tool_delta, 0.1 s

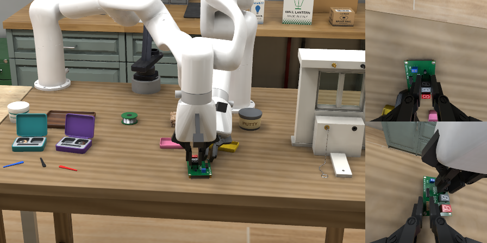R 75 715 1439, -11 55 -83, -97 -24 -3, 11. L 35 698 1383, -1 100 -1, -100 -1 -4, 18. Camera 1629, 0 40 92, 100 -1 0

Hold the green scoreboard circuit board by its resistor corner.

R492501505500499499489 L496499511501499500482
